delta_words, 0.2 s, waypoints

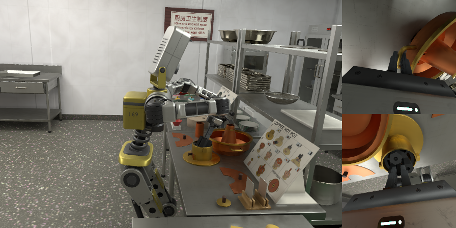R 235 552 1549, -37 92 -7, 10 -3 -99, 11. L 372 622 1835, 1 91 -42, 10 -42 -90, 10. Base. Camera 690, 1 27 96, 100 -5 0

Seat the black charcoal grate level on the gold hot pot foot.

R left 3 up 7 near 1 cw 1 tipright 3 close 11 L right 0 tipaway 0 close 10 B500500500
